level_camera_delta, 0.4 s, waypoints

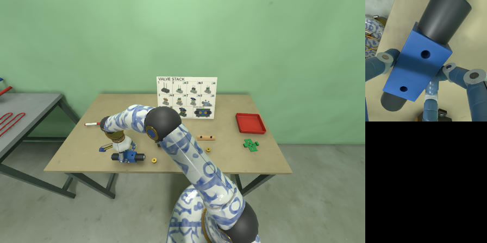R -304 670 359, 0 100 1, 2 -1 100, 30, tips 0 -44 146, 5 12 140, -4 12 140. Base. Head 0 48. Camera 732, 0 74 67, 100 0 0

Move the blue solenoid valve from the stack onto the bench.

R501499500500500500485t500545479i473476470m525476472 B500500500
